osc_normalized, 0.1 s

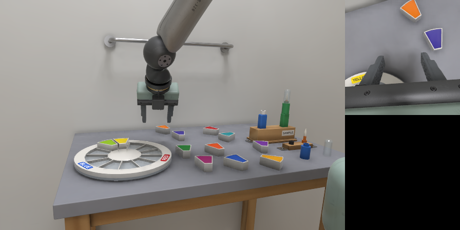R 616 283 864, 56 -11 -82, -20 -98 0, 64. Camera -70 452 1009, 94 -30 -19, -30 -95 2

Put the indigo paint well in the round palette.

[0.023, -0.053, -0.004, 0.000, 0.007, -0.224, -0.16]
